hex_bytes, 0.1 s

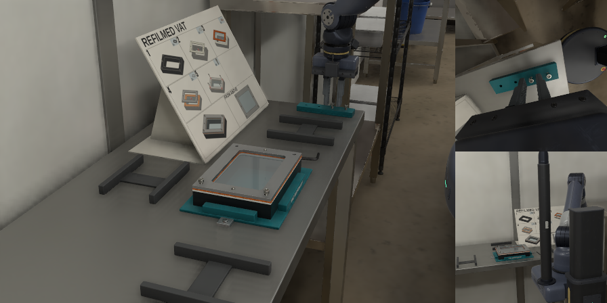R 272 487 1429, 0 100 1, 92 0 -39, 22. Base. Camera 1382, 0 40 91, 100 1 0

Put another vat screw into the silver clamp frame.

800800800800800800CBE800800800
